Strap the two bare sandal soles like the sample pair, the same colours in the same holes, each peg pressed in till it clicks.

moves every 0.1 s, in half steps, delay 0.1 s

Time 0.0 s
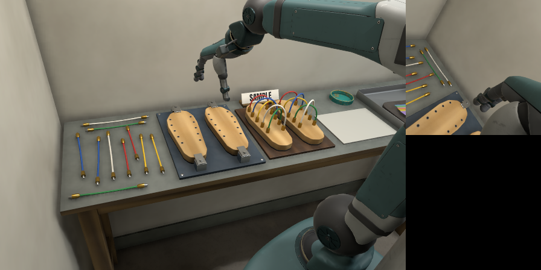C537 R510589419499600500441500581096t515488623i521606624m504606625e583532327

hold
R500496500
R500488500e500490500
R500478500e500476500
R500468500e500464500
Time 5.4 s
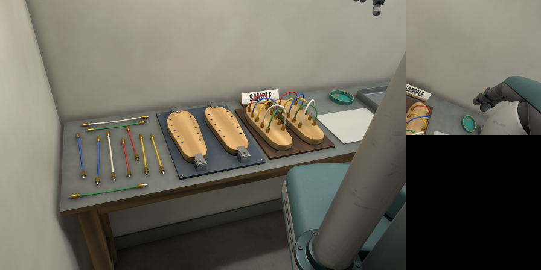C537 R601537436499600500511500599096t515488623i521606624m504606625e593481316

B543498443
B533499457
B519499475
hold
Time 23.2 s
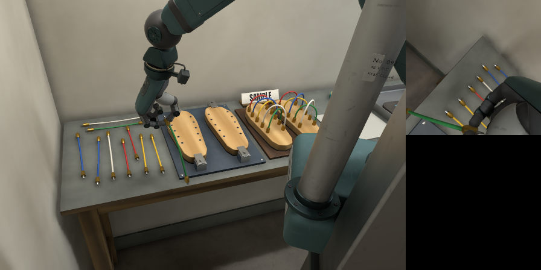C537 R484607402547585523417551479002t518534606i519556608m506545562e551499370

R515500512496466483500
R515500512494466483500
R515500510494466483500
R517500511491466484500
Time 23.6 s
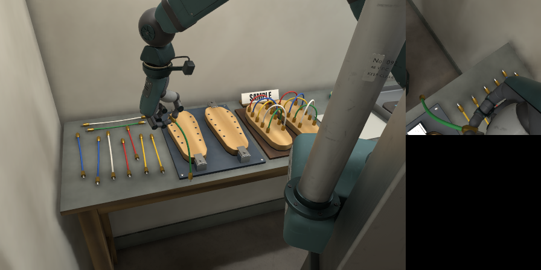C537 R487607404550580532431560458002t518534606i519556608m506545562e548501372

R517500513491466484500
R517500513489466485500
R517500513489466485500
R517500513486466486500
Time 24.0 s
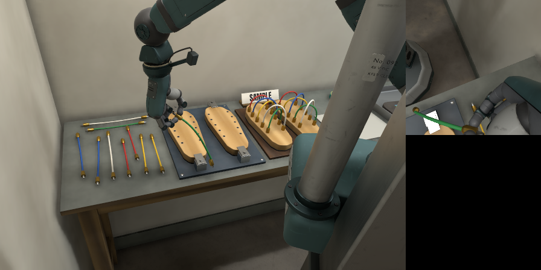C537 R491607407550577539451563439002t518534606i519556608m506545562e546504374

R518500513486466486500
R520500514485468488500
R521500512483468487500
R521500512482468487500
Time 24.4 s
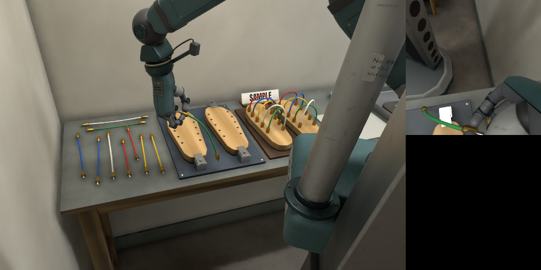C537 R494607411547577544473559424002t518534606i519556608m506545562e544507376

R518500513481468488500
R518500513480468490500
R520498514478470490500
R520500514478470491500
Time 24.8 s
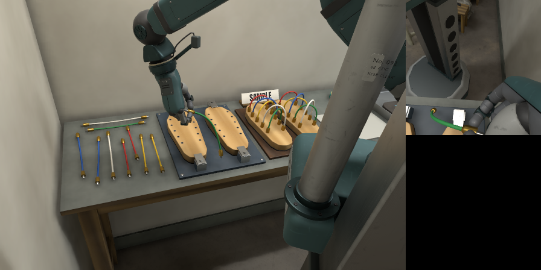C537 R499607414543579543497549413002t518534606i519556608m506545562e542510379

R516506515478470491500
R509514510477472493500
R491542501481474493500
R472568489487478495500
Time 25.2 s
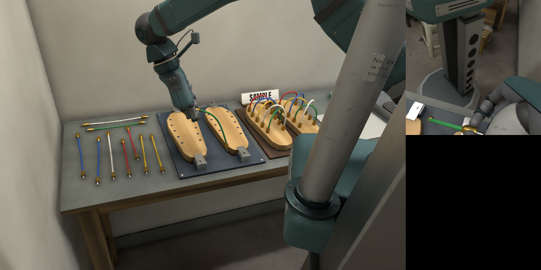C537 R502608417539584539519534408002t518534606i519556608m506545562e541514383

R456586481494484498500
R451590477498488499500t501505497i501493497
R455590478500490500500t501506496i501492496
R460586480499492502500t502507496i502491495
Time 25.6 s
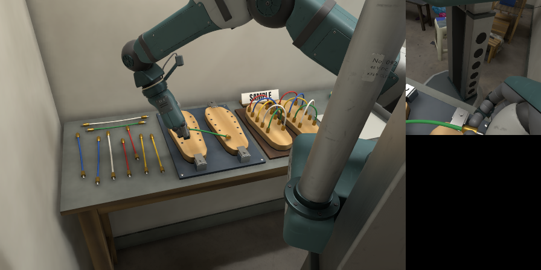C537 R494624414536585538531527409002t518534606i519556609m506545562e531529384

R469574486501494503500t501509495i502490494
R476564489501496503500t501510495
R483550494499496502500i502489493
R487538495t501507496i502492495
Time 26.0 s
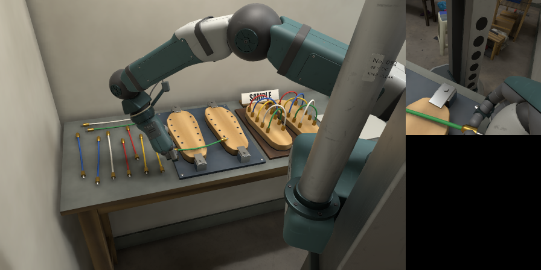C537 R487640410534585540535527411001t519534606i519555609m506545562e525543383

R493520497t500504498i500495497
Ri498494496
hold
Rt501504497i501495497
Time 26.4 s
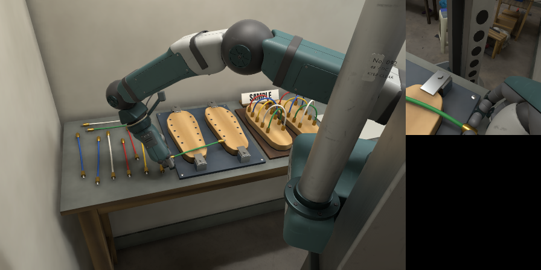C537 R485646410533585540537527411002t519534607i519555609m506545562e523548382

R500500500500500500500
hold
Rt500503498i500496498
R502500501t500501500i500499500
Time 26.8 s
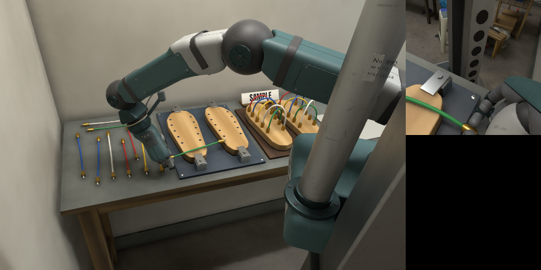C537 R485646410533585540537527411002t519534606i519555609m506545562e523548382

Rt500499500i500501500
Rt500496500i500503500
Rt500494500i500507500m500500501
Rt499493500i499510499m500499505
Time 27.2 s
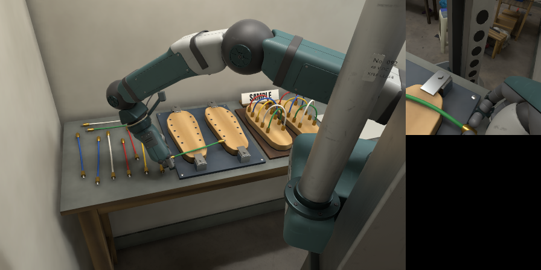C537 R485646410533585540537527411003t519533606i519557609m506545562e523548382

Rt499497500m500499506
Rt499500500i499504499m500500506
R500496500m500500506
R497484497m500500505
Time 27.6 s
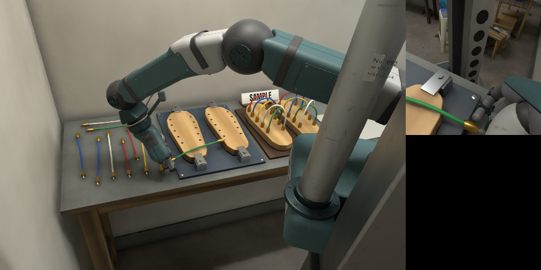C537 R485646410533585540536527411013t518527607i518566608m506544568e523548383

R496468494502500501500m500499504
R496452494507508503500
R499444497513518505500
R502444501519524507500m500500501
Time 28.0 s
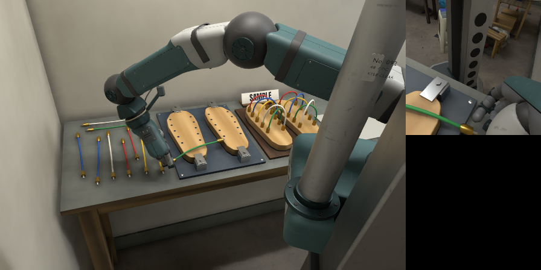C537 R484640409533585541535530411012t518528607i518566608m506544573e524543381

R505452504519526512500
R505460504520524516500
R506466502519522522500
R506472500518516526500
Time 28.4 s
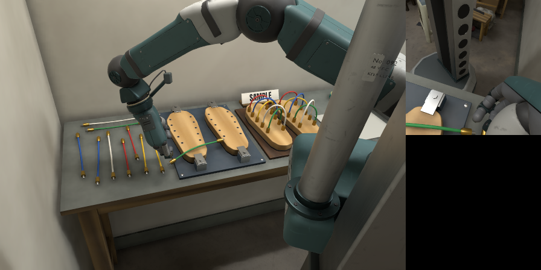C537 R485630409534582546516544411012t518528607i518566608m506543574e529530380

R504478500516512530500
R504482500516510532500
R504484500516510532500
R504484500515510534500
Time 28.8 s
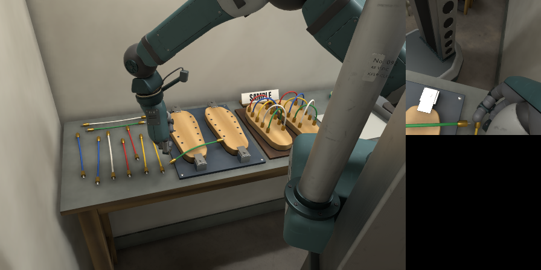C537 R485625409522581554497556417012t518528607i518566608m506544574e537515377

R504484500515508534500
R505484498515508534500
R503486497512508530500
R501492498508506518500
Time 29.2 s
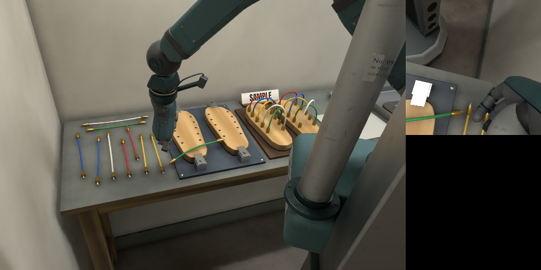C537 R485622410507579562477561424012t518528607i518566608m506544574e545504373

hold
hold
hold
hold
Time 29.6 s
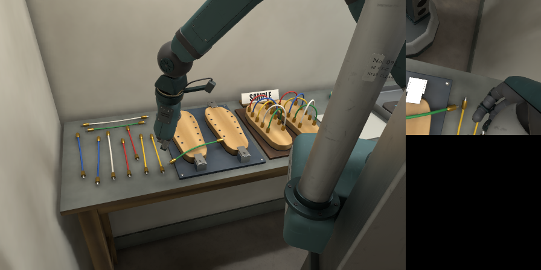C537 R485621410502577564470562427012t518528607i518566608m506544574e548501372

Rt500497505i499505507m499500505
Rt500486515i499517516m499503523
Rt499471517i501531516m498525543
Rt499467512i503530509m498557544
Rt499474503i505519502m499559527
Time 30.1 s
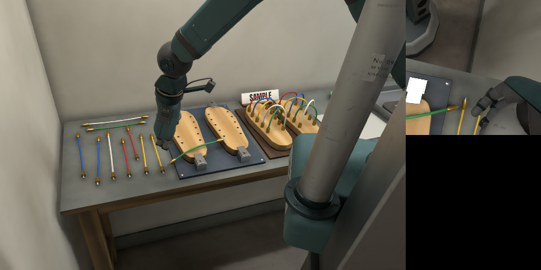C537 R485621410502577564471562427049t517508623i517591625m504554609e548501372

Rt498487499i503510499m500534508
Rt498494499i502504499m500516500
hold
hold
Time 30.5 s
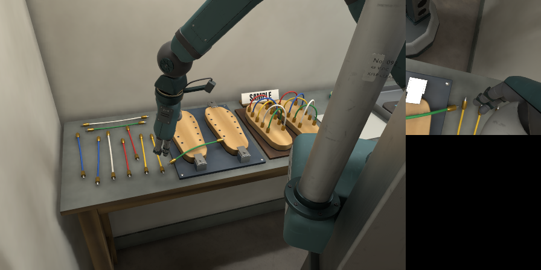C537 R485621410502577564471562427096t515489623i521605624m504603626e548501372

R502502501500514506500t500515501i500488501m500490499
R502504501499528513500t500517501
R504506500499534515500t500516501i500487500m500489499
R504506500499534515500t500513500i500489500m500488500
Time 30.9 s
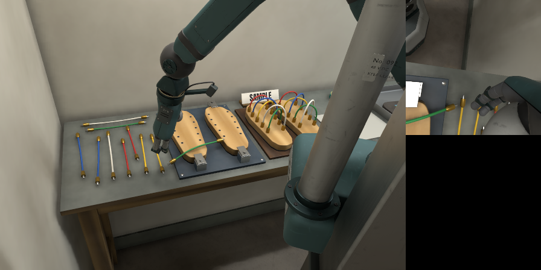C537 R486621410506577563458560431078t515502624i521594625m504596625e548501372

R504504500498534516500t500514500i500488500m500487500
R502504501498534516500t500514500i500487500m500488500
R503504499496534516500t500512500i500488500m500488500
R504504501496534516500t500509500i500488500m500488500
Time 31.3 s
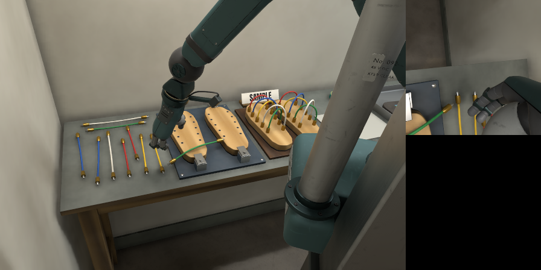C537 R487622410513580559436552443048t515518624i521580625m504582625e550500372

R504504501495532518500t500508500i500488500m500488500
R504506501494532517500t500502500i500495500m500489500
R504506500494532517500t500502500i500495500m500495500
R504504501494532517500i500499500m500499500
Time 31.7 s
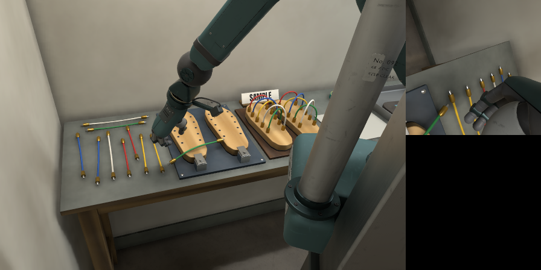C537 R487624410516583553419542459028t515525624i521568625m504568625e551499372

R506504502493532519500t500504499i500496499
R506504502491532518500t500503500i500498500m500498500
R506504500491532518500t500502500i500498500m500499500
R506504502491532518500t501505499i500496499m500497499
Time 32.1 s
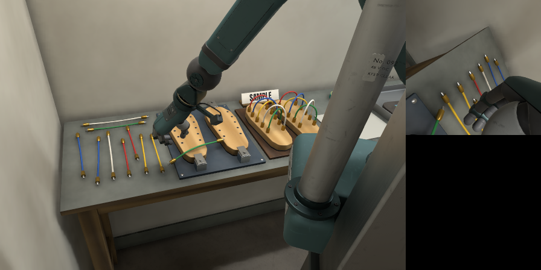C537 R488625410517588544407529478023t515528624i521565625m504567625e552498372

R506504502490530520500t500501500i500499500m500499500
R506504502490530520500t500499500i500501500
R506504502490530520500
R507504503488530519500
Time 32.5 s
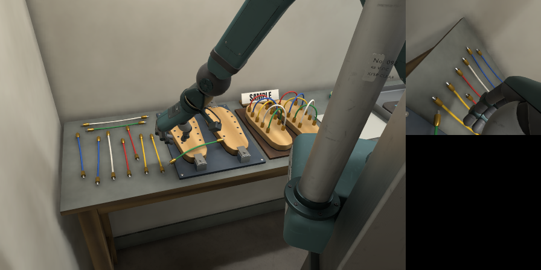C537 R489626410513593534401515498021t515529624i521564625m504565625e553498373

R507506503488530519500
R508506501488528521500
R506506500490528522500
R507504503488528521500
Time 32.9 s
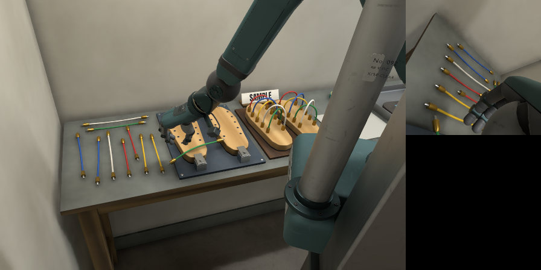C537 R490627410505597525402501518022t515528624i521565625m504565625e554498374

R507504503488528521500
R507506503487528523500
R508506501487526523500
R508506501487526523500
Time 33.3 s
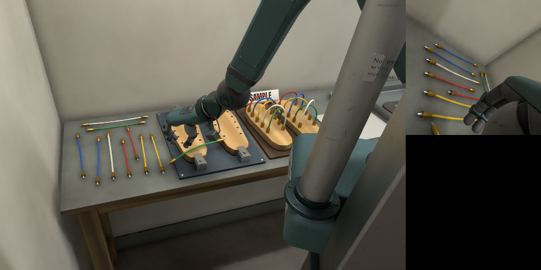C537 R491628410494599516408488538022t515528624i521565625m504565625e554499375

R507506503485526522500
R509506504484526524500
R509506504486524525500
R510506502486524525500
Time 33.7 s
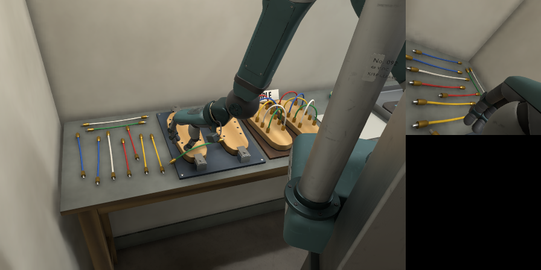C537 R492629410479598508420479556022t515528624i521565625m504565625e552500378

R508508501484524524500
R508508501484522526500
R508508501484522526500
R510506502484522526500
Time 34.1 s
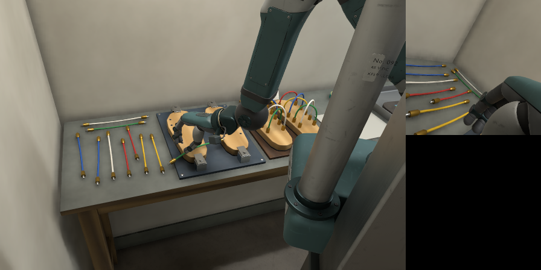C537 R493631410463593502435472571022t515528624i521565625m504565625e550504380

R510508502484520526500
R508508501484518524500
R504506500490512515500
hold
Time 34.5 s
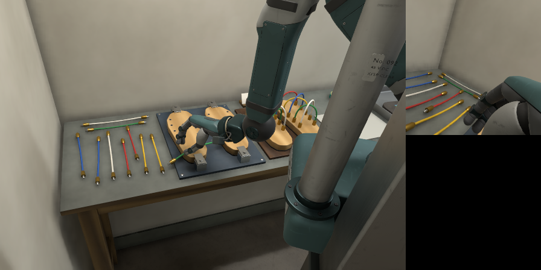C537 R494632410447585498451471582022t515528624i521565625m504565625e546509384

R502500501499502502500
hold
R500500500500500500500
R498502499
R491516496500498500500
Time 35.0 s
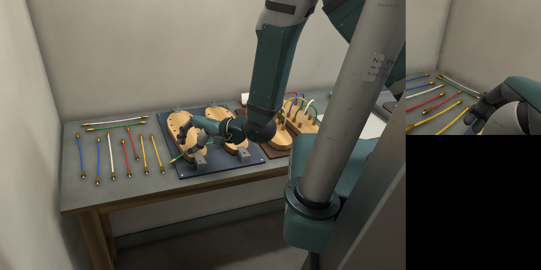C537 R495632410446584498452471583022t515528624i521565625m504565625e546510385

R482532495500496500500
R482540497
R487538501
R494530504
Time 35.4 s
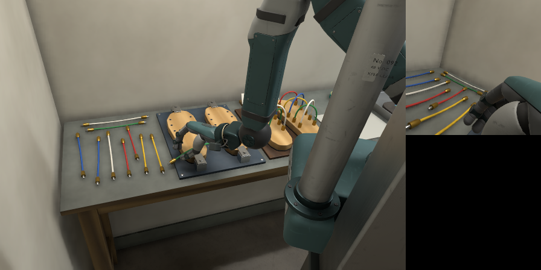C537 R492637409446584497451471582022t515528624i521565625m504565625e542515386

R499522504
R499512504
hold
hold
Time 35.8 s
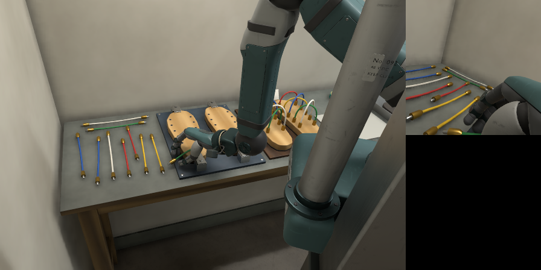C537 R491642410446584497451471582022t515528624i521565625m504565625e539520388

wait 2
Rt500504500i501497500m500497500
Rt499502501
Rt499503501m500497500
Rt500504500i500497500m500496499
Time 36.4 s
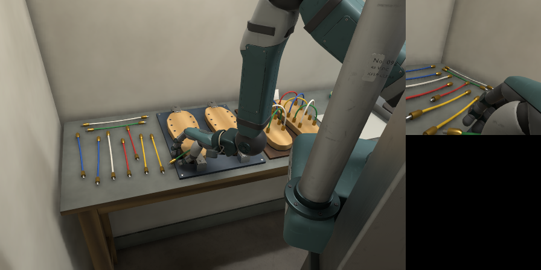C537 R491642410446584497451471582018t515530625i522563625m504563625e539520388

Rt501505500m500496499
Rt501506499i500497500m500496499
Rt501505500i500497500m500496500
Rt501506499m500496499
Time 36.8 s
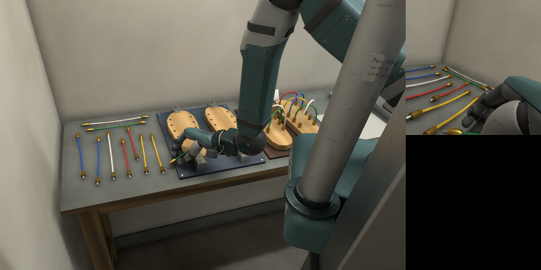C537 R491642410446584497451471582009t515536624i522560625m504559624e539520388

Rt501505499i499496499m500496499
Ri499496499m500495498
Rt500502500i499496499
Ri500496499m500496499
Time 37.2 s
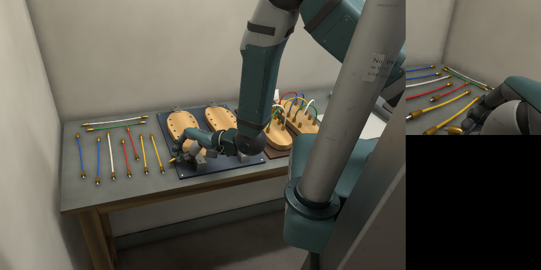C537 R491642410446584497451471582001t516539624i521556625m504554623e539520388

Ri500496499
R502490501499500497500i500496499
R502474501498500495500i500495498m501497498
R506450502497500492500
